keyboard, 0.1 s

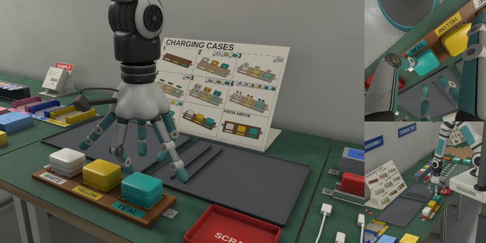R -72 271 532, 0 100 0, 51 0 86, 59, tips 0 -38 146, 112 -36 130, 22 30 146, -22 30 146, -112 -36 130. Base. Camera 370, 1 35 94, 100 -2 0

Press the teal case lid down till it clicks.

> r18 z21 thumb 0 -4 0 middle 2 2 0 ring -2 4 0
